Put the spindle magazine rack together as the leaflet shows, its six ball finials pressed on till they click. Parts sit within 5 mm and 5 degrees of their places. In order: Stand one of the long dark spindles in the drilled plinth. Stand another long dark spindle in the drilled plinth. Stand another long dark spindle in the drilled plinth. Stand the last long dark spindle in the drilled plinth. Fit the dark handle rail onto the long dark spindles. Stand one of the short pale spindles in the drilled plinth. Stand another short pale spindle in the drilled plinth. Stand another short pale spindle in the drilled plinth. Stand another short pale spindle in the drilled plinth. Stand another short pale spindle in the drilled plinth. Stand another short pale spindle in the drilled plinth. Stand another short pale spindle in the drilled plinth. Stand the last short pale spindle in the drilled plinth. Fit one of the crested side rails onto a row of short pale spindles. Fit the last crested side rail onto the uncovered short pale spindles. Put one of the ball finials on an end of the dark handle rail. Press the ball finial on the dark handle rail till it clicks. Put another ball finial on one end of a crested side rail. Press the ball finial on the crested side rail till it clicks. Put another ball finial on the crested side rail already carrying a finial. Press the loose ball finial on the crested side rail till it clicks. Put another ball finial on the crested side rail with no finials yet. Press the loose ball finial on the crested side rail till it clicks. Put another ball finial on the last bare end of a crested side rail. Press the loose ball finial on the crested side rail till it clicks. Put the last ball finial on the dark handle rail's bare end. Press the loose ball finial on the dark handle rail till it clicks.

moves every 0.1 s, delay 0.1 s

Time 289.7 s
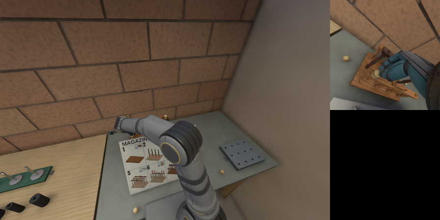C537 R449635366499600500497500600002t513533603i520548605m506547605e510559296

R493471491501501500500t500474499i500513500m500516499
R486457478501502500500t500492499m499506499
R476461463500503500500t500504500i500503500m499499500
R469470452500504500500t500508500
R466481442500504500500t500506500
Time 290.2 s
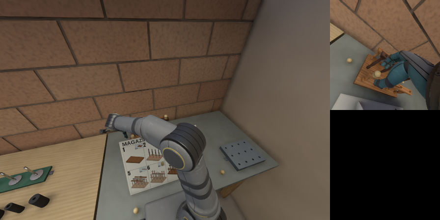C538 R444629357500600500500500600040t513511604i520563605m505564605e510561290

R468490436500505500500
R475500433500505500500t500502500
R483508431500505500500
R494517431499505500500
R504523432499505500500
